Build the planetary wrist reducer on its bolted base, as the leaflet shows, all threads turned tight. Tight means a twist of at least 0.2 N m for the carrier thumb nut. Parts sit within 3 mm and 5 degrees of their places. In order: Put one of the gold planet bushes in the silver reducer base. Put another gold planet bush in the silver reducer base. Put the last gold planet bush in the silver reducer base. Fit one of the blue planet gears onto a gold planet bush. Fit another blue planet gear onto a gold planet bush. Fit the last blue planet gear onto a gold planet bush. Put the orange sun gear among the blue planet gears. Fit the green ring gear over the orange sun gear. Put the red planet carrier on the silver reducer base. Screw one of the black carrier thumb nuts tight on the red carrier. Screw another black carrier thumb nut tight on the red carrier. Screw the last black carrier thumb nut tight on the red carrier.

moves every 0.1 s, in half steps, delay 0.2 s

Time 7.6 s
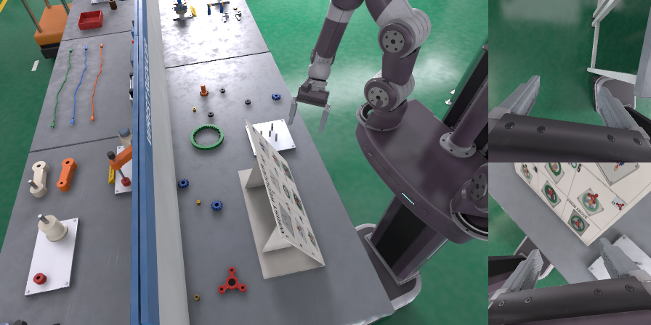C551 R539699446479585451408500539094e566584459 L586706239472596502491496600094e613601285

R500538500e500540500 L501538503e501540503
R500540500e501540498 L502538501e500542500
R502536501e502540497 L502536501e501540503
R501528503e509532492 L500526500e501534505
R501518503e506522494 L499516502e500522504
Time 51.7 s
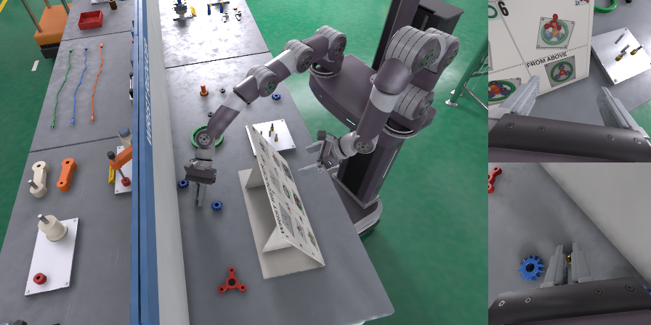C551 R444743402482572433403500525012e504670478 L537719428434570526536500593094e589612423

R503496502
hold
hold
R503478502
R505458507
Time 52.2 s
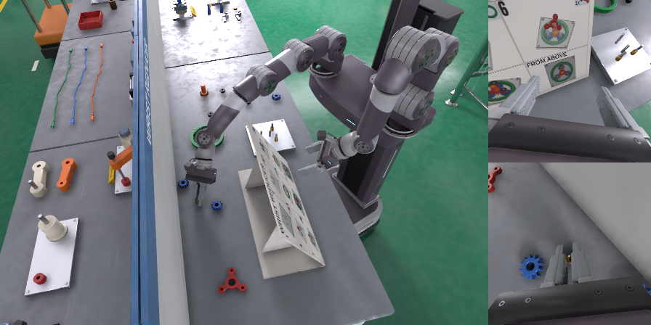C551 R444743402482572433403500525012e504669478 L537719428434570526536500593094e589612423

R520446523500496500500
R536440544
R553446565501494498500
R566456578501492498500
R572466586501492498500
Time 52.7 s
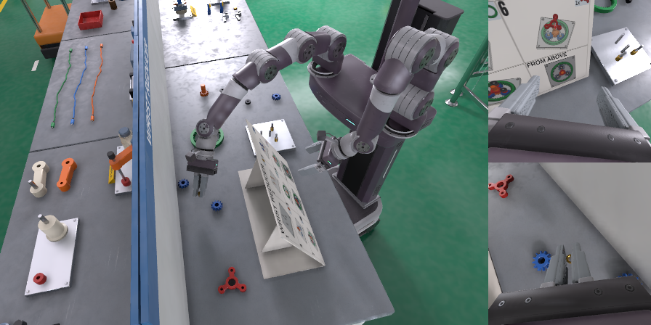C551 R447733406483571432403499524012e505654480 L537719428434570526536500593094e589612423

R574474587501492498500
R574482587502492497500
R574488587502492497500
R573490589501492498500
R575492588501492498500
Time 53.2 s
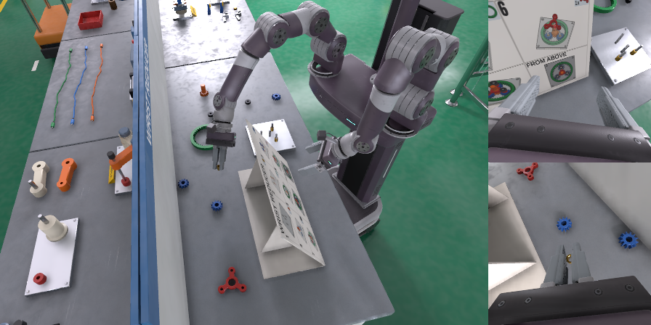C551 R465724428486572431402499519012e513631492 L537719428434570526536500593094e589612423

R574496587501492498500
R574500590
R573502589501494498500
R574506587501492498500
R571510585501492498500
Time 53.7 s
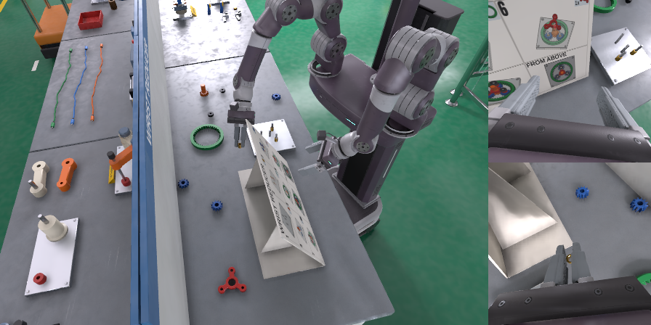C551 R484722452490572431401499514012e522621506 L537719428434570526536500593094e589612423

R566514581501492498500
R556518565
R539518544498496499500
R523512523
hold
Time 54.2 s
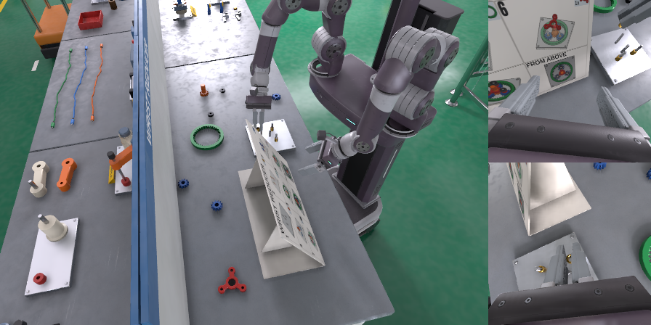C551 R501725473494572431400500509012e527618518 L537719428434570526536500593094e589612423

hold
hold
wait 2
R500500500
hold
hold
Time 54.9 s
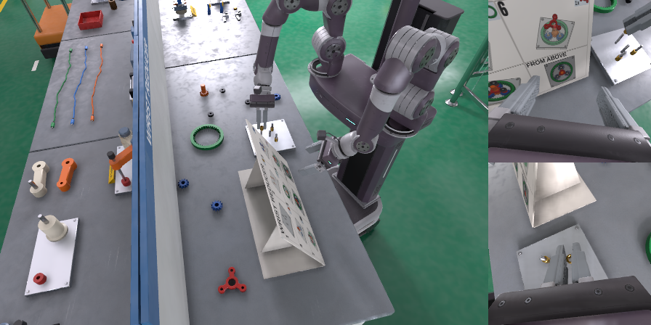C551 R503727475495572430400500507012e527619519 L537719428434570526536500593094e589612423

hold
R500500500
R500504500
R500508500
R502510501
R502510501
R502510501
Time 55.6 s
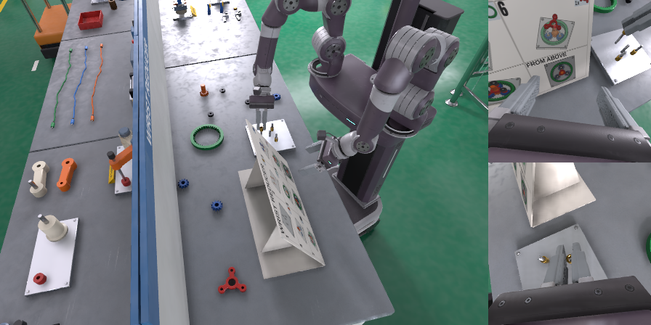C551 R503728475495572430400500507012e526620519 L537719428434570526536500593094e589612423

R501510498
R503510500
R503510500
R501510498
R501508498
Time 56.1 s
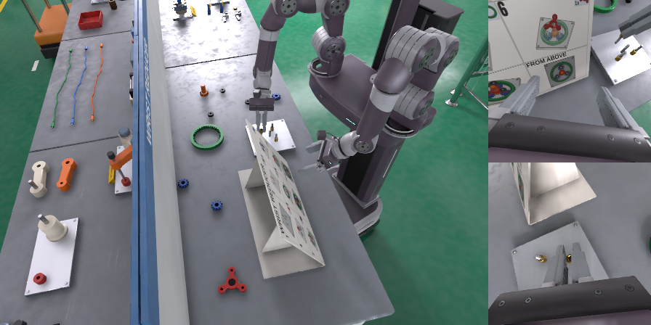C551 R503731475495572430400500507012e524623519 L537719428434571526536500593094e589612423

R502498501
hold
R501500498
hold
hold
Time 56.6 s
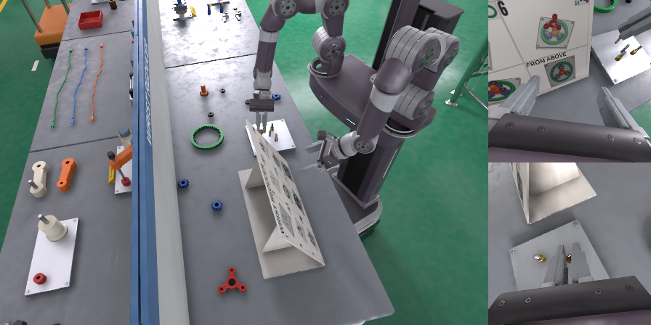C551 R503732475495572430400500507012e524624519 L537719428434570526536500593094e589612423

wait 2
R502498497
R501500493
R502500497500500500500
R506502502
R503502502
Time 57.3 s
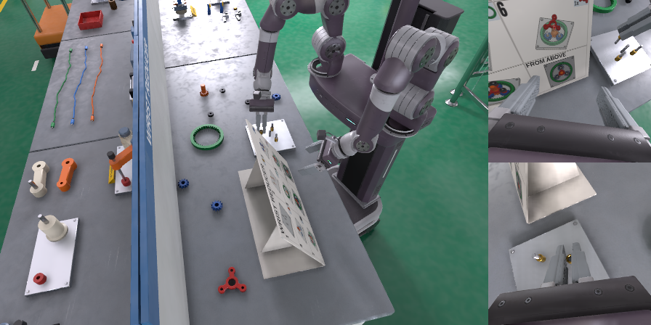C551 R503732475495572431400500508012e524624519 L537719428434571526536500593094e589612423

R496502499
R500500497
R507498495
R506500499
R499502504
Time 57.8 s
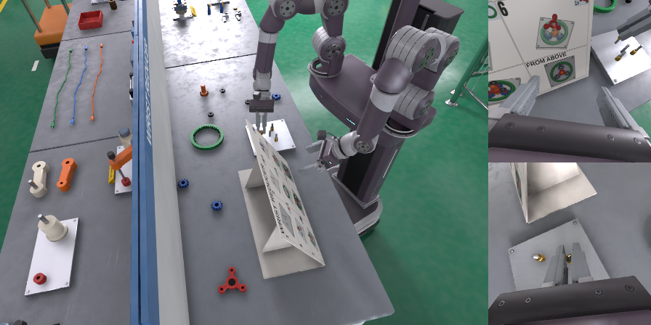C551 R503733475495572431400500508012e523624519 L537719428434570526536500593094e589612423

hold
R501502498
hold
hold
hold
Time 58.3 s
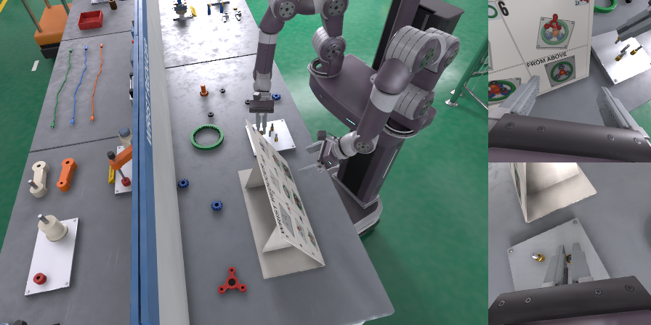C551 R503733475495572431400500508012e523625519 L537719428434570526536500593094e589612423

hold
R503502500
R503506500
R501510498
R501510498
R501510498
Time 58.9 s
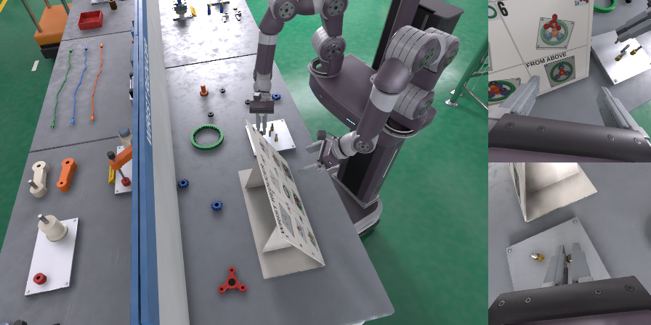C551 R503735475495572431400500508012e523625519 L537719428434571526536500593094e589612423

R503510500
R503510500
R501512498
R501510498
R501510498
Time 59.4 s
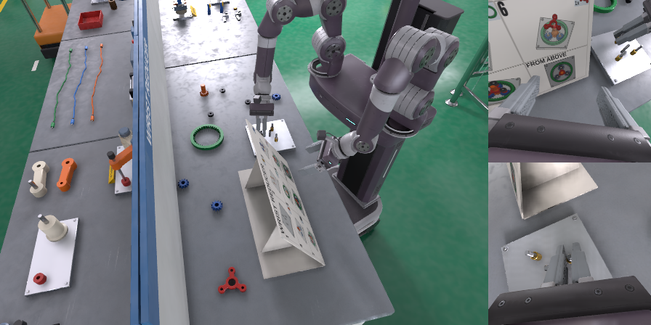C551 R503738475495572431400500508012e522628518 L537719428434571526536500593094e589612423

R503498500
hold
hold
R501498498
hold
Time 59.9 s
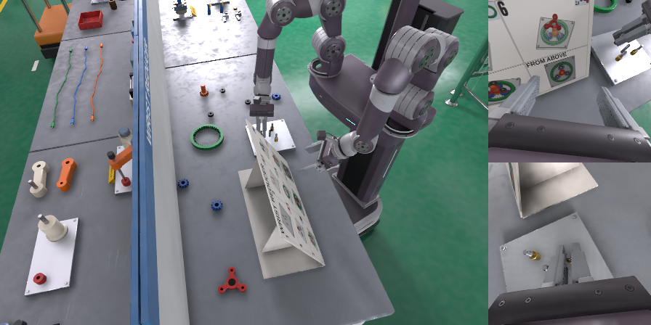C551 R503738475495572431400500508012e521629518 L537719428434571526536500593094e589612423

hold
R501498498500500500510
R501498498500500500507
hold
hold
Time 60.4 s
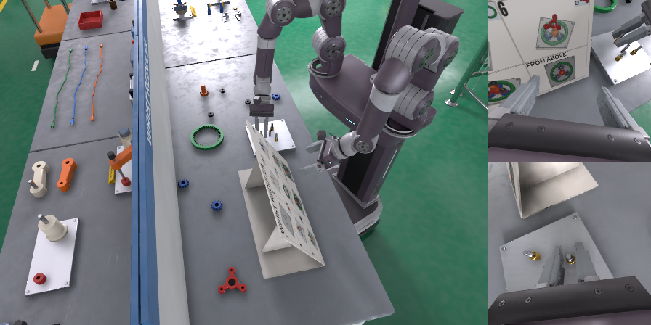C551 R503738475495572431400500508022e521629518 L537719428434571526536500593094e589612423

R502496501
hold
hold
R502496501
R502480501
R502462501
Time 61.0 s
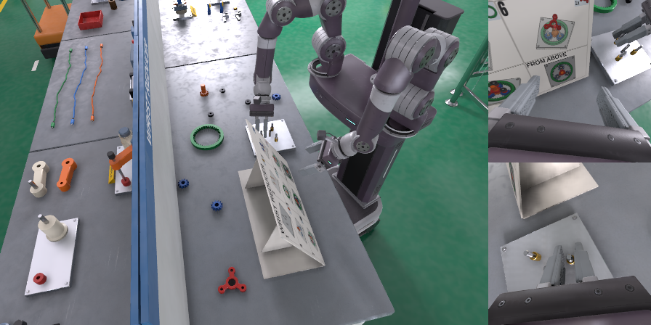C551 R503738475495572431400500508019e521629518 L537719428434570526536500593094e589612423

R499456502500498500500
R492456501
R473462496500498500500
R453470483500496500500
R441476455500494500500
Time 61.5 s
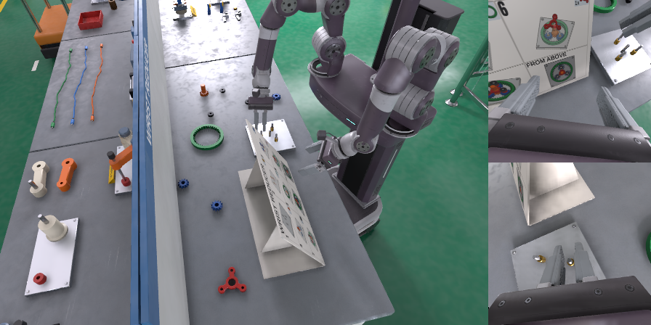C551 R501728475495572431400500507019e525621519 L537719428434570526536500593094e589612423

R438482430502494501540
R443488414502494501500
R450492406502494501500
R454496404500492500500
R457498404500494500500
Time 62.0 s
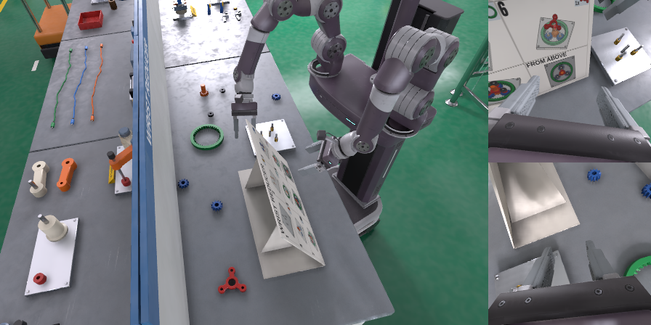C551 R486724459499573432400500501059e520621511 L537719428434571526536500593094e589612423

R461502402502494501500
R462504400500494503500
R463506399500494503500
R463508399499494502500
R463512399499494502500
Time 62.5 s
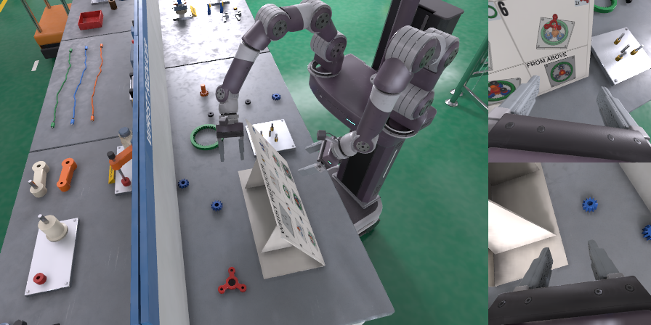C551 R474725433504574433400500494059e513629496 L537719428434571526536500593094e589612423

R466516401500494503500
R467520404500494503500
R468522408499494502500
R475524432499496502500
R484524456
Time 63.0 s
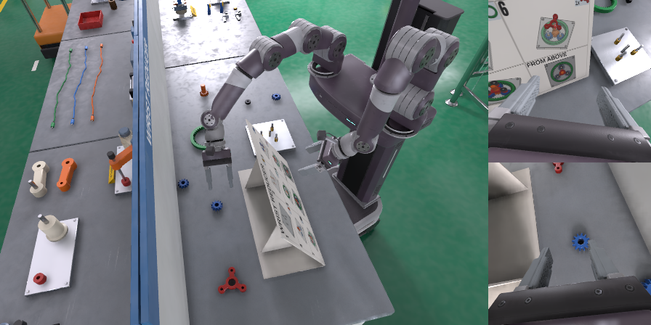C551 R465730407508576435401500487059e507646481 L537719428434571526536500593094e589611423

R492514478499500502500
hold
hold
hold
hold
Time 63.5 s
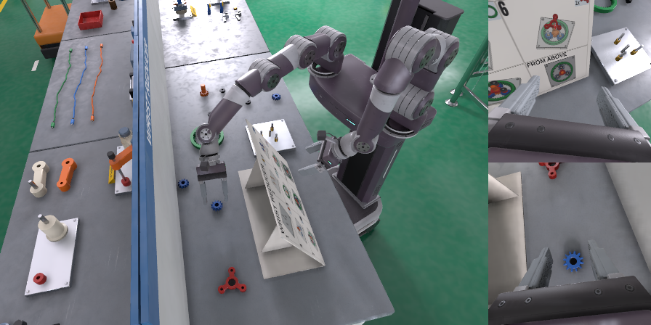C551 R461734398509576435401500486059e506663476 L537719428434570526536500593094e589611423

hold
R502512501500502500500
R500528503500504500500
R500534503500506500500
R498530503498506499500
R500524503
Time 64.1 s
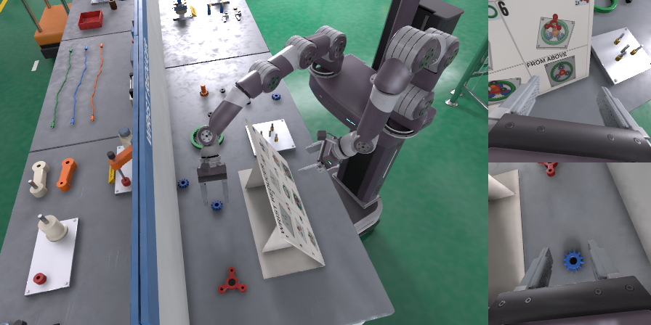C551 R461737398508576435401500487059e506665476 L537719428434570526536500593094e589612423

R500514503499502502500
R502508501
hold
hold
R502498501
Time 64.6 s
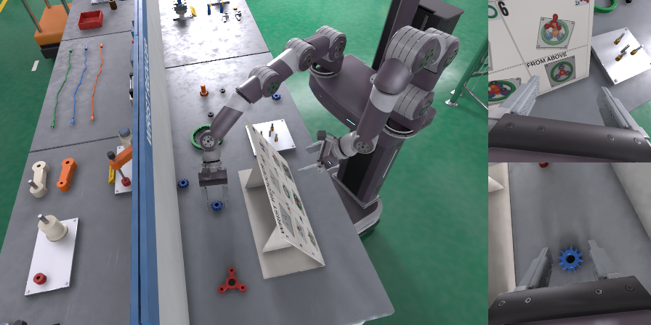C551 R461743398506575434400500490059e506669476 L537719428434570526536500593094e589612423

R502498501500500500460
R502498501500500500460
R502498501500500500461
hold
hold
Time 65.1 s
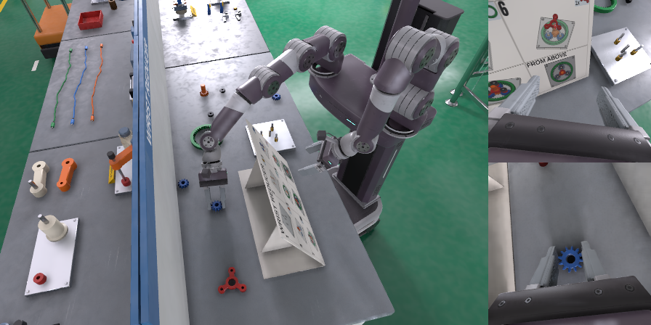C551 R461744398506575435400500490039e506670475 L537719428434570526536500593094e589612423

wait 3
R502480504
R504460508
R509448527
R516446551500498500500
R524450576501496498500
R532458592501496498500
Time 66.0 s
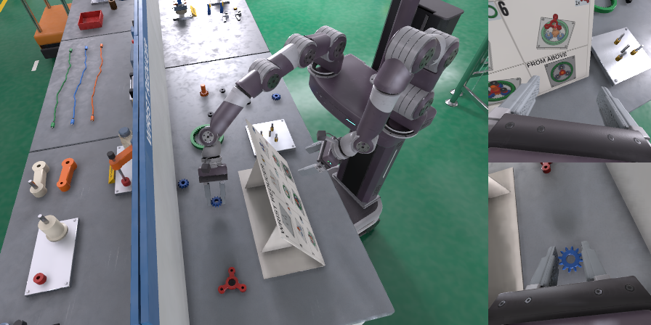C551 R461737400506575434400500491039e506660477 L537719428434570526536500593094e589612423

R535466600501496498500
R540474601501494498500
R541482599
R544484599501496498500
R548488600501494498500
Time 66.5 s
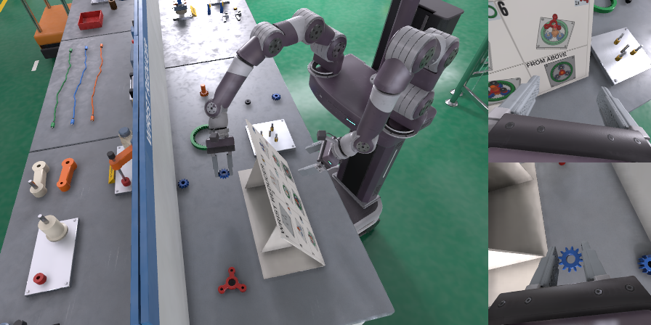C551 R469727423507575434401499488039e509637489 L537719428434570526536500593094e589612423

R551490600
R555494595503496500500
R559496593503496500500
R567498589501496498500
R572500583501494498500
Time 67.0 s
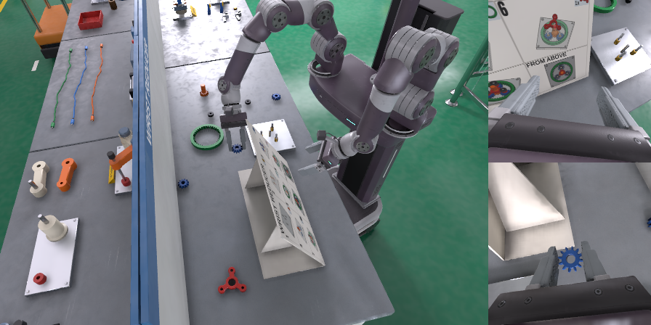C551 R481724449509575434401499485039e514624503 L537719428434570526536500593094e589612423

R581504575
R589508561501496498500
R595512538501496498500
R596514518501496498500
R580514502501496498500
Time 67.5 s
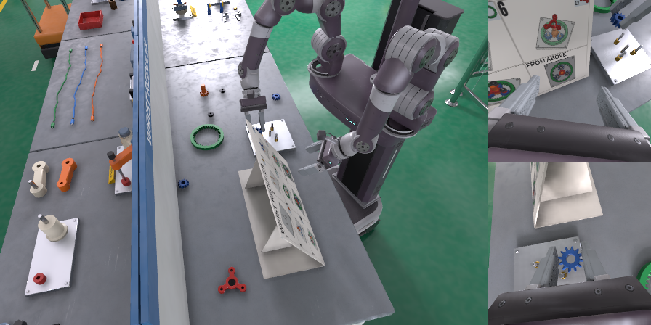C551 R501724470511575435402499483039e523617515 L537719428434570526536500593094e589612423

R559510493
R532504492
hold
hold
hold
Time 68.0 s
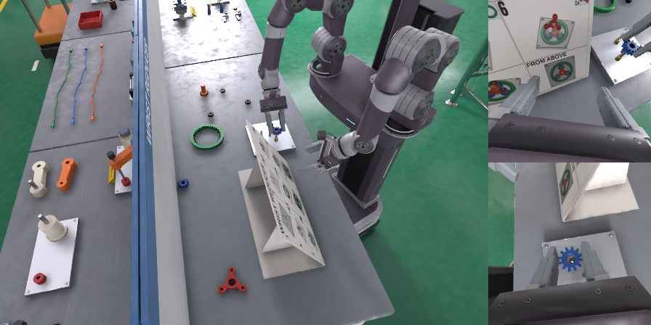C551 R519727471513576436402500480039e530617514 L537719428434570526536500593094e589612423

R500502500
R501506498500498500500
R501508498
R500510500
R502510501
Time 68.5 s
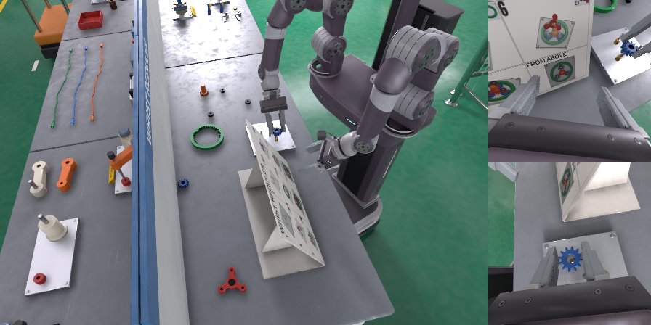C551 R519728470513576436402500480039e529617514 L537719428434570526536500593094e589612423

R502510501
R502510501
R502510501
R502510501
R500510500
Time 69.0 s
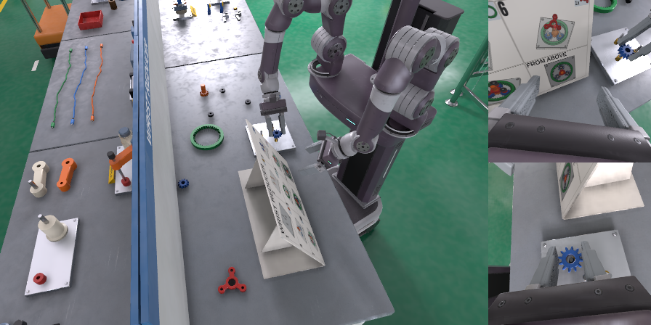C551 R519731470514576436402500479039e527620513 L537719428434570526536500593094e589612423

R500510500
R502508501
R502508501
R502510501
R502510501
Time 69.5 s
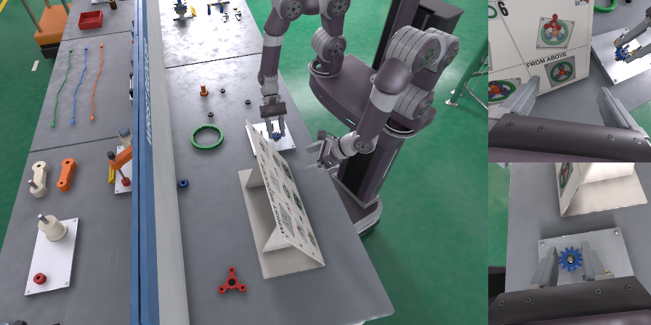C551 R519734470514576436402500479039e526623513 L537719428434570526536500593094e589612423

R502498501
hold
hold
hold
hold
